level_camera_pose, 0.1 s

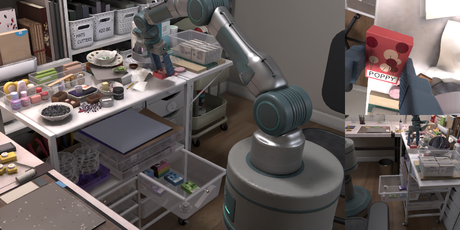R -43 639 1683, 21 94 25, -74 -1 67, 53. Camera 1185, 1 45 89, 100 -2 0
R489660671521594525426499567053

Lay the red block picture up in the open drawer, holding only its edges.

R493659667521594526421501561043
